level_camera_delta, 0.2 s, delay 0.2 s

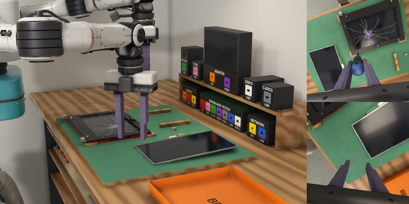R -61 391 1166, 0 100 0, 95 0 -30, 50. L -33 300 1430, 0 100 0, -23 0 97, 31. Base. Camera 489, 0 25 97, 100 2 0

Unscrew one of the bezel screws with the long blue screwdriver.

R500500500 L500503500500405500469 B500500500
